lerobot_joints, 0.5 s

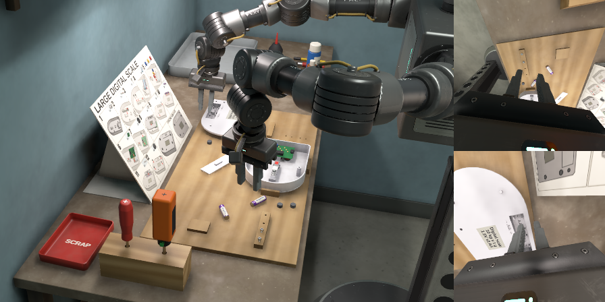R joints 90 2 -131 37 -60 30 -138, 693 -194 58, 4 0 -100, 100 4 4, 20. L joints 116 57 -118 113 -75 17 34, 451 380 199, -5 -13 -99, 93 -36 0, 30. Torso joints 787. Base. Camera 311 1420 936, 16 -83 -53, -98 -21 5
{"right_j1.pos": 89.6, "right_j2.pos": 1.8, "right_j3.pos": -130.9, "right_j4.pos": 37.1, "right_j5.pos": -60.0, "right_j6.pos": 29.8, "right_j7.pos": -138.0, "right_grip.pos": 18, "left_j1.pos": 115.7, "left_j2.pos": 57.3, "left_j3.pos": -117.5, "left_j4.pos": 113.4, "left_j5.pos": -75.2, "left_j6.pos": 16.8, "left_j7.pos": 33.8, "left_grip.pos": 27, "t1.pos": 787.1, "forward.pos": 0.0, "left.pos": 0.0, "turn_left.pos": 0.0}

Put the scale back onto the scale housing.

{"right_j1.pos": 85.9, "right_j2.pos": -2.6, "right_j3.pos": -138.4, "right_j4.pos": 27.4, "right_j5.pos": -58.6, "right_j6.pos": 39.0, "right_j7.pos": -137.7, "right_grip.pos": 18, "left_j1.pos": 115.7, "left_j2.pos": 57.3, "left_j3.pos": -117.5, "left_j4.pos": 113.5, "left_j5.pos": -75.2, "left_j6.pos": 16.8, "left_j7.pos": 34.0, "left_grip.pos": 27, "t1.pos": 787.1, "forward.pos": -0.1, "left.pos": 0.0, "turn_left.pos": 0.0}
